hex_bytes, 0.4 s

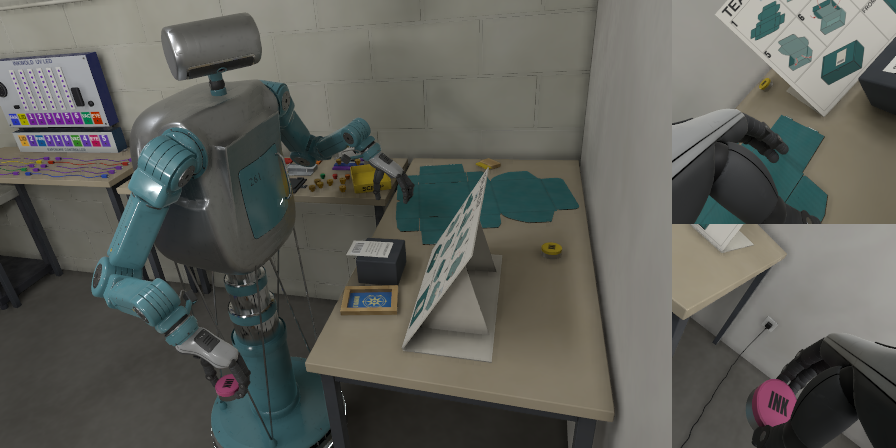R -302 736 748, 0 100 0, 91 1 -41, 45, tips 16 14 124, 21 75 125, 4 74 126. L 86 689 1412, 0 100 0, -90 0 44, 73, tips 15 -3 125, 21 -91 126, 4 -91 125. Base. Camera 811, -6 47 88, 99 12 0

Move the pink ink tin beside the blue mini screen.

800800800800800800AF68008008008008008008008008008008008008008008003B2800800800800800800800800800A30C9E5D1
